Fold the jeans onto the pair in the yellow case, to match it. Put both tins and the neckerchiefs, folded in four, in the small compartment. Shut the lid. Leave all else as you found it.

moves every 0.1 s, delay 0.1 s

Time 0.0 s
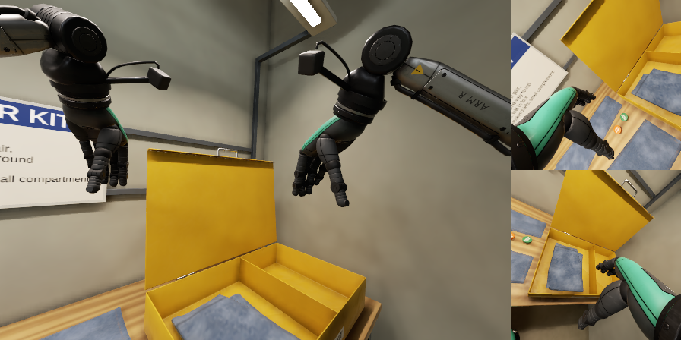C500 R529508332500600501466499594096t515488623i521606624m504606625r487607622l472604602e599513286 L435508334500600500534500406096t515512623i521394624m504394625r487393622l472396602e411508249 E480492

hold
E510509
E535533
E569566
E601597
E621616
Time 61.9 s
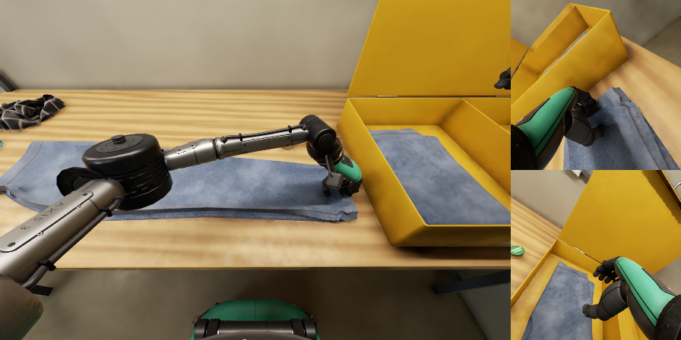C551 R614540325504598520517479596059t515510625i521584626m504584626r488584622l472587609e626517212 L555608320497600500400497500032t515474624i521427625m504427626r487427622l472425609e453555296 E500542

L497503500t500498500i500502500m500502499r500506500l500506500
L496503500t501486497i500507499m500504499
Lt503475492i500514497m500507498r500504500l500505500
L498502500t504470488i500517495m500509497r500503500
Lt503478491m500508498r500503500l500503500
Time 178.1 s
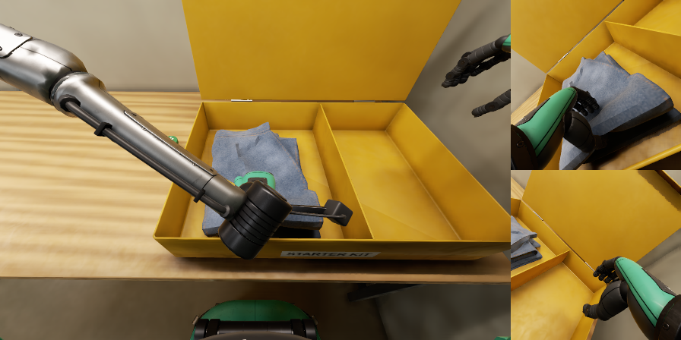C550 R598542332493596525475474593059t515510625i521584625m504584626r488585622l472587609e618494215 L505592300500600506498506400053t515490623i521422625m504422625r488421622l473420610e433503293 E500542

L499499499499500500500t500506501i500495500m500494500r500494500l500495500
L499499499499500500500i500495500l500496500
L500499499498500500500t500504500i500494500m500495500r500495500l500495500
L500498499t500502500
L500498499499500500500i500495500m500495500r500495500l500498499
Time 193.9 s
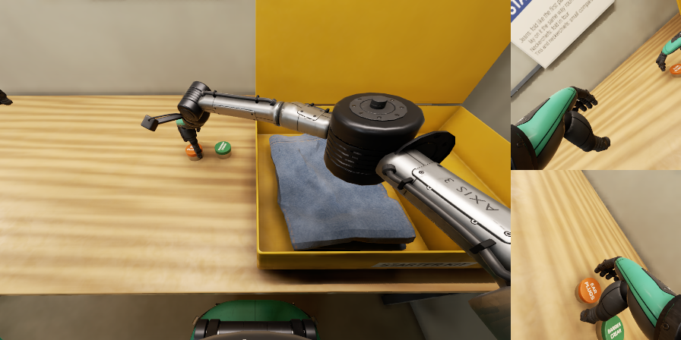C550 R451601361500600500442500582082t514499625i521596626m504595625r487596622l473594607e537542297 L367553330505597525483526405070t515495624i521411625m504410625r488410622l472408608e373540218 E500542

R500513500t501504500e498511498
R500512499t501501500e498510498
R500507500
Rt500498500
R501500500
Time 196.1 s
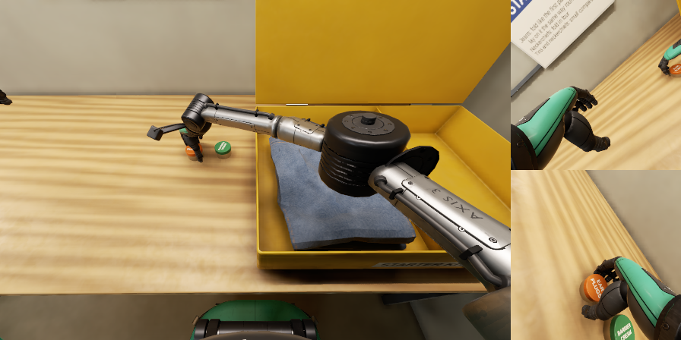C550 R451606361500600500442500582063t515508624i521586626m504586626r488586622l473588610e536546296 L367552330505597525483526405070t515495624i521411625m504410625r488410622l472408608e373540218 E500542

Rt500502500i500499500r500498500l500499500
Rt500502500i500497500m500496500r500497500l500497500
Rt500503500i500498500m500498500
Rt500501500i500499500m500498500l500500499
Rt500503500i500496500m500496500r500496500l500497500
Rl500497500
Ri500496500
Rt500504500i500499500
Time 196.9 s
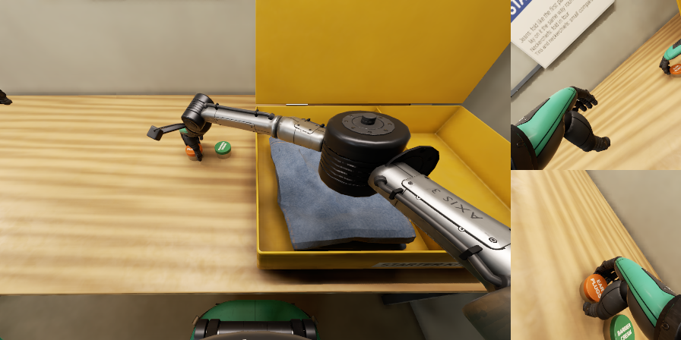C550 R451606361500600500442500582052t515514624i521581626m504580626r488580622l473582609e536546296 L367552330505597525483526405070t515495624i521411625m504410625r488410622l472408608e373540218 E500542

Rt500509499i500497499m500498499r500495500l500495500
Rt500501500m500497500r500498500l500499500
Ri500499500m500499500r500495500l500496500
Rt500505500i500497500m500498500l500497500
Rt501513498i500495499m500498499
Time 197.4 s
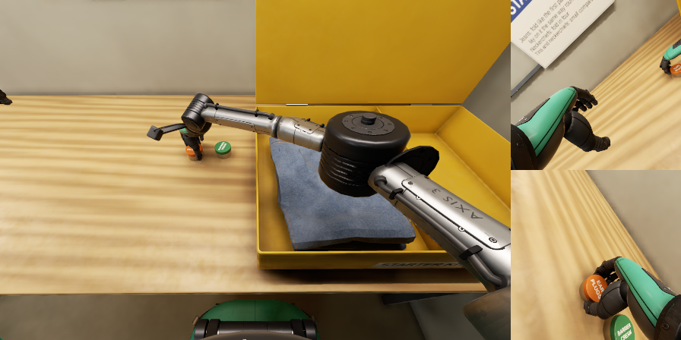C550 R451606361500600500442500582049t515515624i521579625m504578626r488576622l473579609e536546296 L367552330505597525483526405070t515495624i521411625m504410625r488410622l472408608e373540218 E500542

Rt501516497i500493499m500497499
Rm500496499
Rt500513498i500490499m500494499r500498500l500498500
hold
Ri499490499
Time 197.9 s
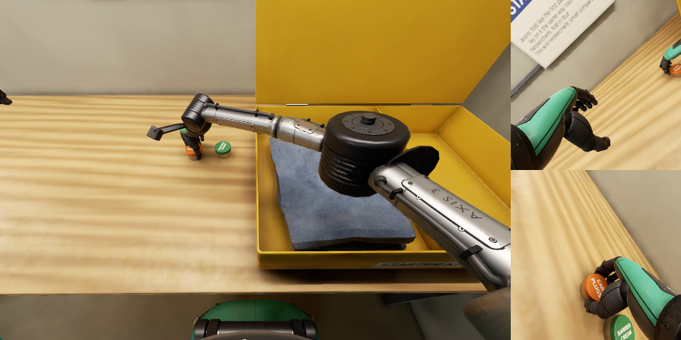C550 R451606361500600500442500582046t515518624i522580625m504579625r488573622l472575609e536546296 L367552330505597525483526405070t515495624i521411625m504410625r488410622l472408608e373540218 E500542

Rt501513498
R500498500
R500491500
R500484500
R501480500
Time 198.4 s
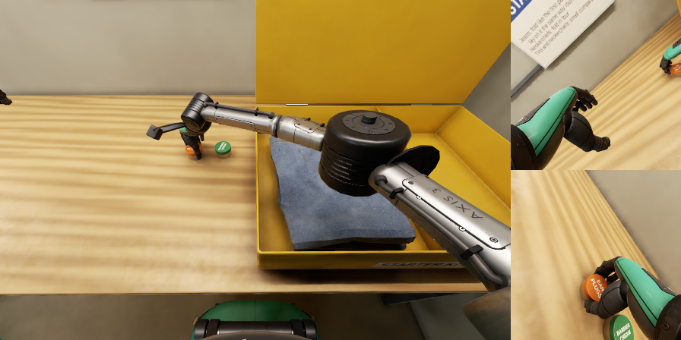C550 R451604361500600500442500582046t515518624i521579625m504578625r488572622l472575609e537544296 L367552330505597525483526405070t515495624i521411625m504410625r488410622l472408608e373540218 E500542

R502479500
R502477500
R503476500
R507473499500502500500
R511470498500503500500
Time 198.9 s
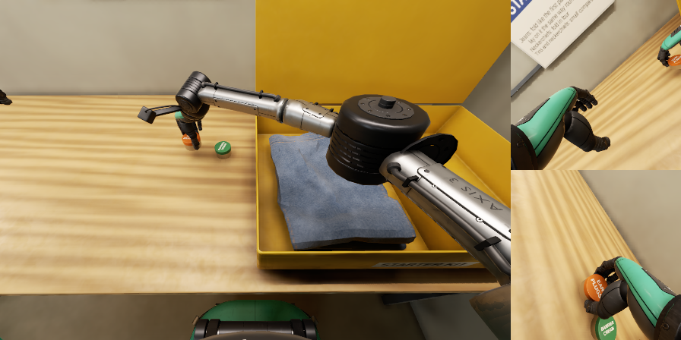C550 R452592361500600500443500582046t515518624i521579625m504578625r488572622l472575609e541539298 L367552330505597525483526405070t515495624i521411625m504410625r488410622l472408608e373540218 E500542

R517467496500504500500e520481505
R523464494499504500500
R528465493499504499500
R531468492499504499500
R533474492500504500500
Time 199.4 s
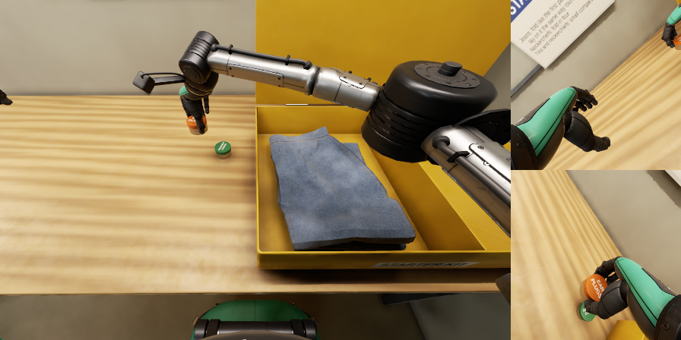C550 R464574358500600500449500586046t515518624i521579625m504578625r488572622l472575609e555530300 L367553331505597525483526405070t515495624i521411625m504410625r488410622l472408608e373540218 E500542

R534480493500504500500e534489498
R535487494499505500500e531491497
R536493494499505499500e532495495
R540495494499506499500e534497493
R543495495499506500500e535497491
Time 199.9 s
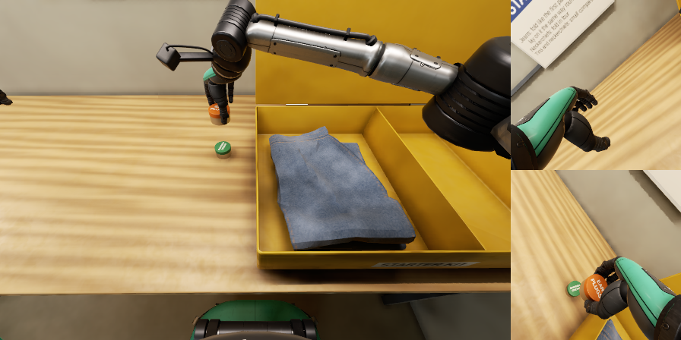C550 R482566355500600501457499590046t515518624i521579625m504578625r488572622l472575609e573526298 L367552330505597525483526405070t515495624i521411625m504410625r488410622l472408608e373540218 E500542

R546495495499506500500
R548496495499506499500
R550497496500505499500
R551497497500505500500
R553497498499506500500e536500478
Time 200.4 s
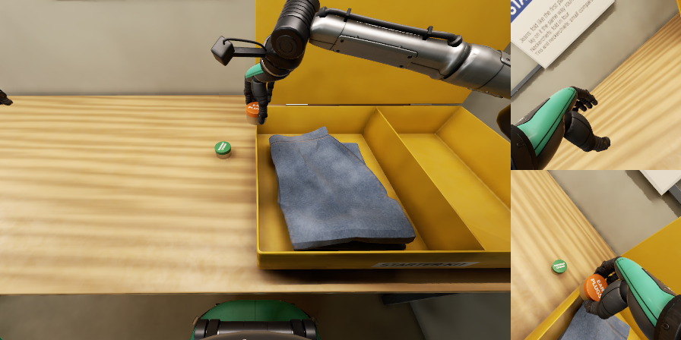C550 R508564352500600501467499594046t515518624i521579625m504578625r488572622l472575609e594527289 L367553331505597525483526405070t515495624i521411625m504410625r488410622l472408608e373540218 E500542

R553498498499506499500e535498475
R553498498499506499500
R553497499499506500500
R552498500500506500500
R551499500500506499500
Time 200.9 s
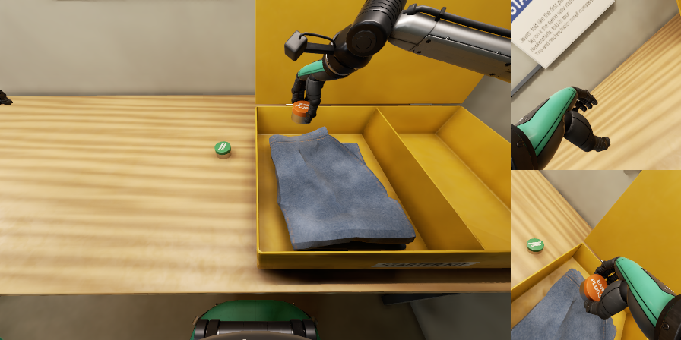C550 R536563351500600500478500597046t515518624i521579625m504578625r488572622l472575609e611528275 L367553331505597525483526405070t515495624i521411625m504410625r488410622l472408608e373540218 E500542

R549499500499506499500
R548499501499505500500e517499476
R547499502500505500500
R547499502500505499500
R548500503500505499500
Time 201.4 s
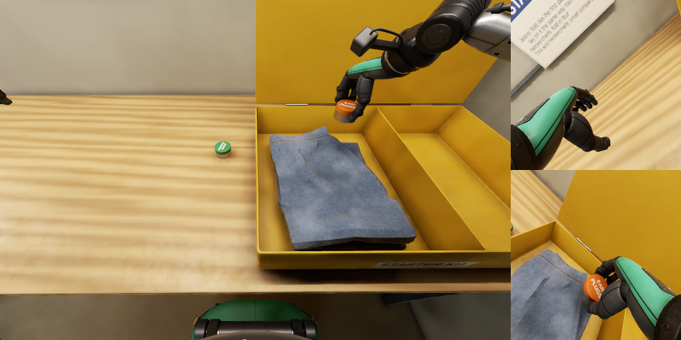C550 R562562352500600500488500599046t515518624i521579625m504578625r488572622l472575609e620528262 L367552330505597525483526405070t515495624i521411625m504410625r488410622l472408608e373540218 E500542

R550501504500505500500
R550501505500506500500
R551501506500506499500
R551501506500505499500
R551502506500505500500
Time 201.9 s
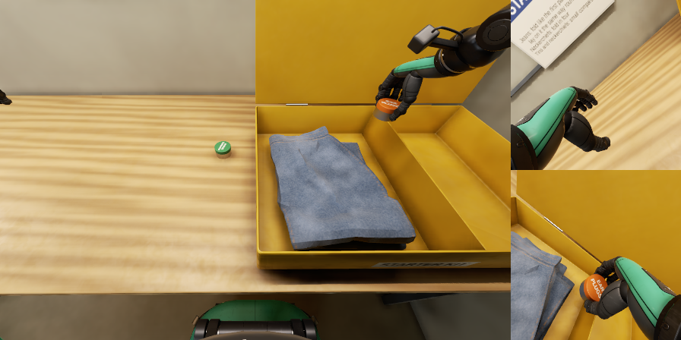C550 R589563354500600500498500600046t515518624i521579625m504578625r488572622l472575609e624530253 L367552330505597525483526405070t515495624i521411625m504410625r488410622l472408608e373540218 E500542

R550502506500505500500
R548502507500505500500e502497495
R546502508500505499500
R545502508501506499500
R542504508500506500500
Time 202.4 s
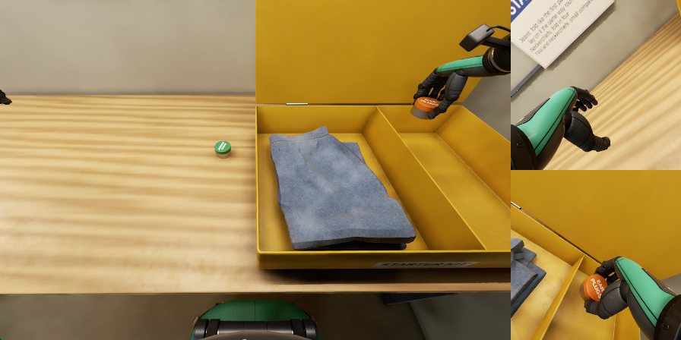C551 R615564358500600499507500600046t515518624i521579625m504578625r488572622l472575609e625529252 L367552330505597525483526405070t515495624i521411625m504410625r488410622l472408608e373540218 E500542

R539504508500505500500
R534504508500505499500
R531504508501505499500
R526504508501505499500
R522505508500505499500
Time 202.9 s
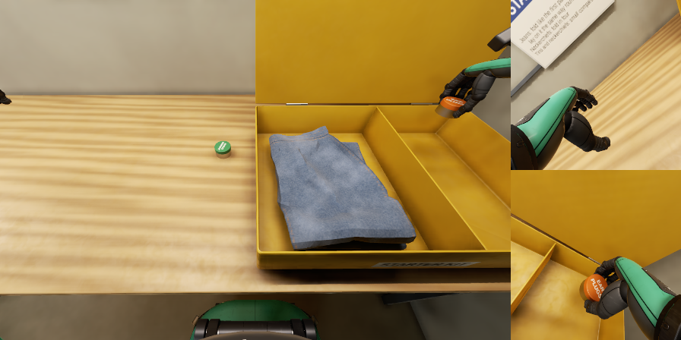C551 R635566362500600500516500599046t515518624i521579625m504578625r488572622l472575609e623530256 L367552330505597525483526405070t515495624i521411625m504410625r488410622l472408608e373540218 E500542

R519508508500504500500
R516513507500503500500
R514520506
R513525506501502499500
R512530506501502499500
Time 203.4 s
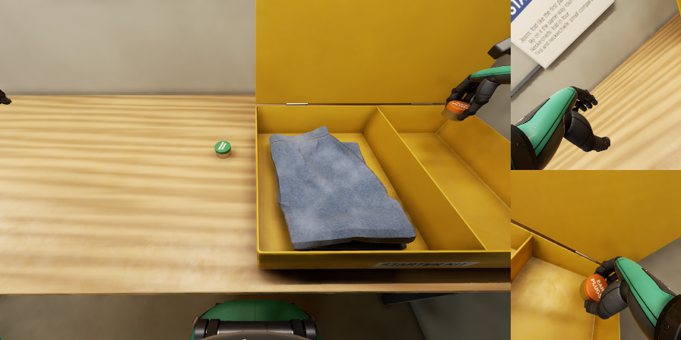C551 R644574366500600499522501598046t515518624i521579625m504578625r488572622l472575609e621532262 L367552330505597525483526405070t515495624i521411625m504410625r488410622l472408608e373540218 E500542

R510534505500502500500
R508537505500502500500e494508510
R506535505
R503521503
hold
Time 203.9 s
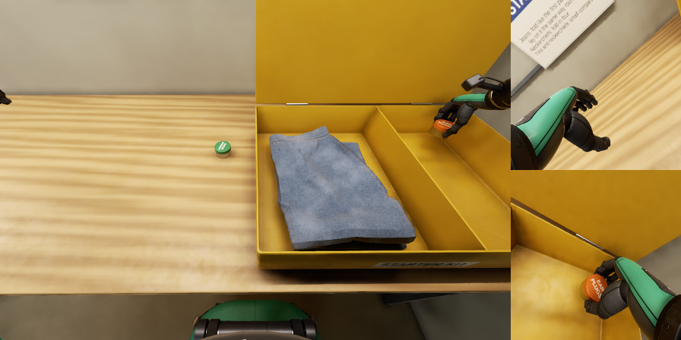C551 R648592369500600499525501597046t515518624i521579625m504578625r488572622l472575609e617537266 L367552330504597525483526405070t515495624i521411625m504410625r488410622l472408608e373540218 E500542

R500499500
hold
R500501500500501500500
R500510501
R500519501
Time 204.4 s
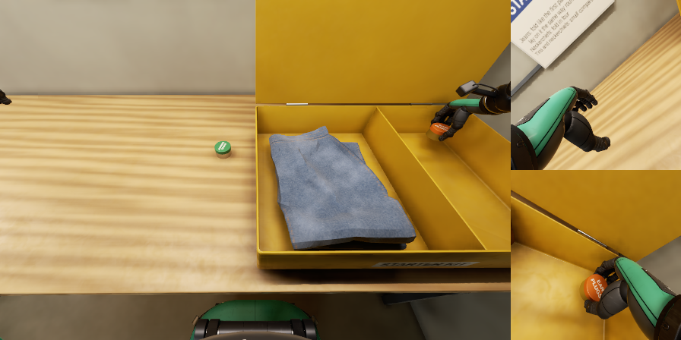C550 R649593370500600500526500597046t515518624i521579625m504578625r488572622l472575609e617538267 L367552330505597525483526405070t515495624i521411625m504410625r488410622l472408608e373540218 E500542

R500520501
R500517500
R500512500
R500509500
R500507500
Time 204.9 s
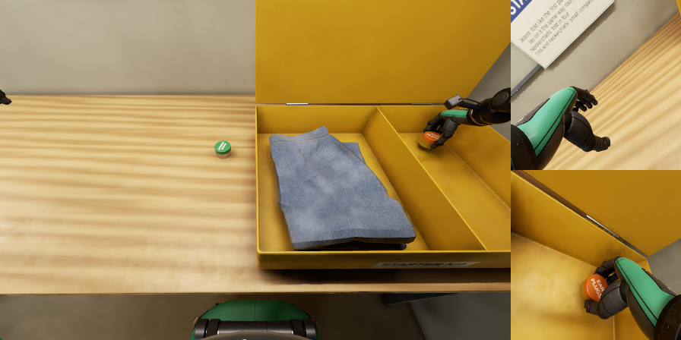C550 R649602370500600500526500597046t515518624i521579625m504578625r488572622l472575609e616541268 L367552330504597525483526405070t515495624i521411625m504410625r488410622l472408608e373540218 E500542

R500507499
R500505500
R500502500
R500501500
hold
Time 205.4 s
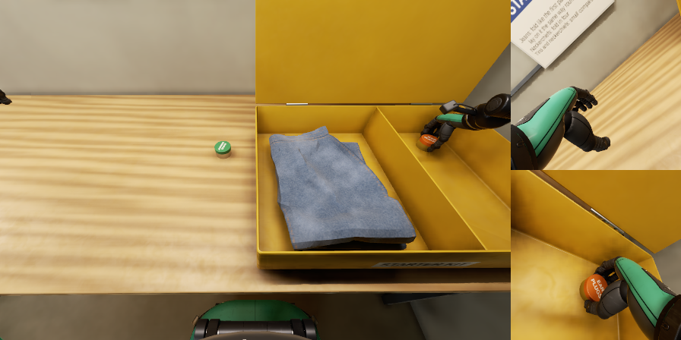C550 R649605370500600500526500597046t515518624i521579625m504578625r488572622l472575609e615542269 L367552330505597525483526405070t515495624i521411625m504410625r488410622l472408608e373540218 E500542

hold
Rt501510498i499494499m501496499
Rt500504500i500498500m500499500
Rt500499500i500501500m500501500r500501500l500501500
Rt500499500i500501500m500502500r500502500l500502500
Rt500499500i500502500m500502500r500503500l500503500
Rt500498500i500502500m500503500r500503500l500503500
Rt500493500i500506500m500505500r500507500l500507500
Rt500490500i500508500m500508500r500513500l501511500
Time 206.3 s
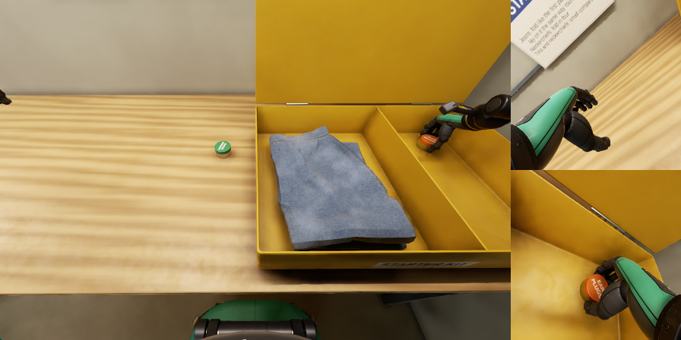C551 R649605370500600500526500597054t515514624i521583625m504582625r488577622l472579610e615542269 L367552330505597525483526405070t515495624i521411625m504410625r488410622l472408608e373540218 E500542

Ri500506500r500512500
Ri500502500
Rl500503499
hold
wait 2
R500494500
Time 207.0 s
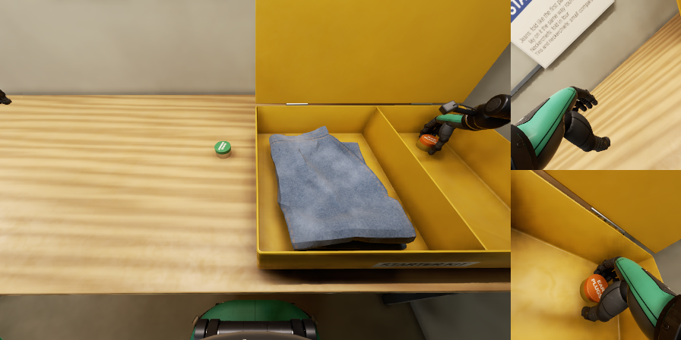C550 R649605370500600500526500597068t515505624i521588625m504588625r488589622l473589609e615542269 L367552330505597525483526405070t515495624i521411625m504410625r488410622l472408608e373540218 E500542

R500487499
R500482499
R501480499
R500478500
R499475500i500501500r500501500
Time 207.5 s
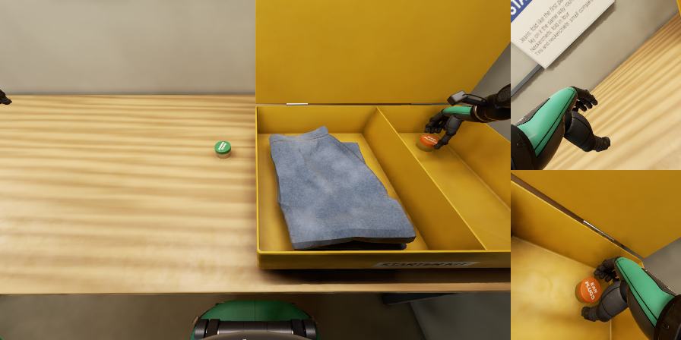C550 R649596370500600500526500597068t515505624i521588625m504588625r488589622l473589609e617539267 L367552330505597525483526405070t515495624i521411625m504410625r488410622l472408608e373540218 E500542

R496469498500498500500
R492462496500496500500t500499500m500501500r500501500l499502499
R486455493500496500500e508483486
R481453490500496500500t500498500i500501500m500502500r500501500l499503499e509484485
R478460489500496500500e508488484
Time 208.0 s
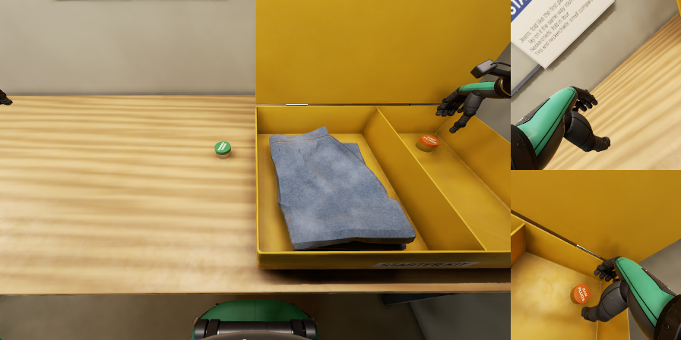C550 R643576367501600500520500598070t515504624i521589625m504590625r488590622l473588609e621533261 L367553331505597526483526405070t515495624i521411625m504410625r488410622l472408608e373540218 E500542

R476471489500496501500i500501500r500502500e507493486
R473481490499495501500i500501500l500503499e506494487
R470490490499495501500t500499500e505499489
R467495490499494501500e505500488
R463494490500494501500i500501500m500501500
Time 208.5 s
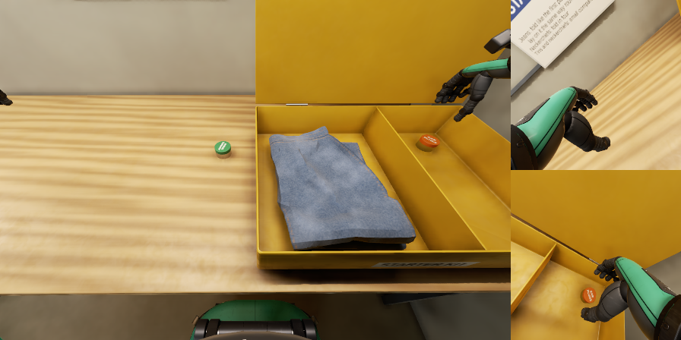C550 R628566361500600500511500599073t515503624i521590625m504590625r487592622l473593608e624530254 L367552330504597526483526405070t515495624i521411625m504410625r488410622l472408608e373540218 E500542

R459495490500494500500l500501500
R455495490500494500500t500499500i500501500r500501500
R452497490499494501500
R451497490499494501500i500501500m500501500
R450497491500494501500l500502499
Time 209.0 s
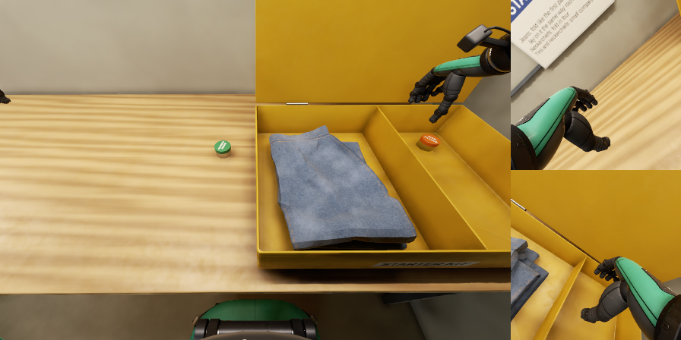C551 R603563356501600500500500600075t515502624i521592625m504591625r487592622l473592608e625529251 L367552330505597525483526405070t515495624i521411625m504410625r488410622l472408608e373540218 E500542

R448497492500494501500t500499500i500501500r500501500
R447497493500494500500
R446498494500494500500m500501500l499503499
R447498495499494500500e493495516
R448498495499494501500t500499500i500501500r500501500
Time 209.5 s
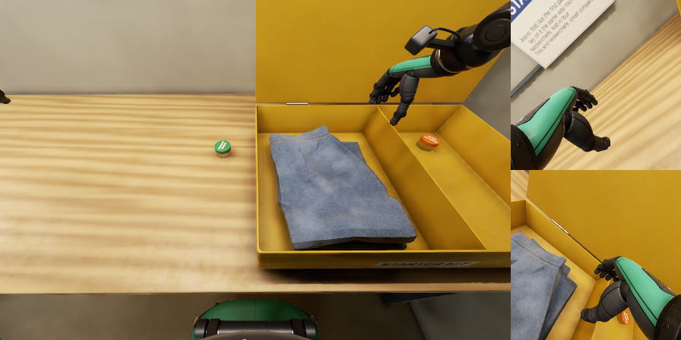C551 R575562352501600500490500599076t515501624i521592625m504593625r487593622l473593608e623529257 L367552330504597525483526405070t515495624i521411625m504410625r488410622l472408608e373540218 E500542

R449498497500494501500
R451501498500494500500
R451500500500494500500
R450500502500495501500m500501500l500501500e482494526
R448500503500495501500
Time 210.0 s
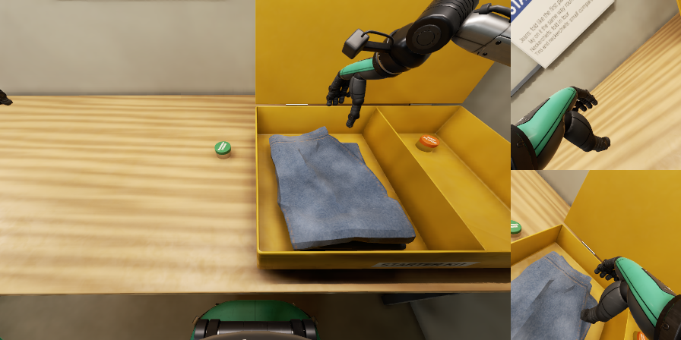C550 R548563352500600500479500598078t515500624i521593625m504593625r487594622l472595607e615527270 L367553330504597525483526405070t515495624i521411625m504410625r488410622l472408608e373540218 E500542

R446501503500494500500
R444502504500494500500
R444502505500494501500i500501500
R445502506501494501500e464497528
R446503506501495500500e463497525
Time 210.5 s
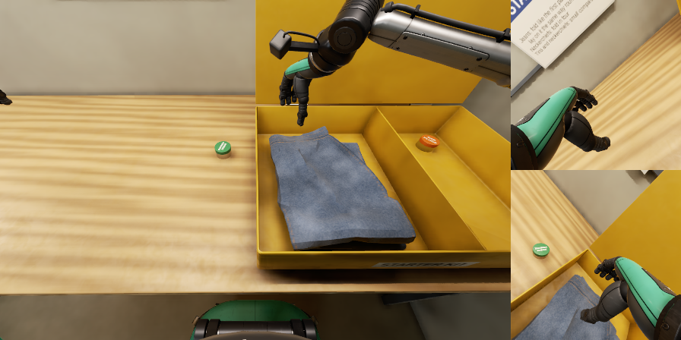C550 R518564354500600499468501595078t515500624i521594625m503594625r487594622l472594608e598526287 L367552330504597525483526405070t515495624i521411625m504410625r488410622l472408608e373540218 E500542

R448503506501495500500e461498523
R450504506500494501500t500499500r500501500e463500519
R455505507500494501500
R460505507501494500500
R467505507501495500500
